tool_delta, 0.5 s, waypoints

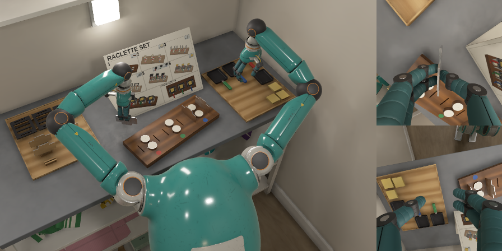R 289 1177 1275, 0 100 0, -91 0 -42, 46, tips 0 -32 145, 12 31 146, -12 31 147. L -203 1306 1148, 0 100 -5, 15 5 99, 0, tips 0 7 144, 12 -7 146, -12 -7 146. Base. Camera 1431, 3 76 65, 100 -4 0

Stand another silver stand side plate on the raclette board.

R500500500500500500501t500500500i500500500m500500500 L328572499504504565500t500475485i500519489m500519489
